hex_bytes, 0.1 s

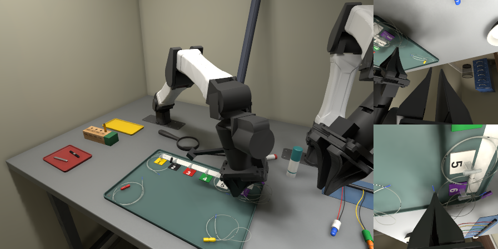R 116 398 396, 35 93 -11, 40 -5 91, 0. L 265 295 307, -57 81 -14, 21 -2 -98, 14. Camera 422, 0 46 89, 100 1 0

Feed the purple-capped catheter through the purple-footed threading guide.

8228067ED85C82D941FFF800800800800800800D0C
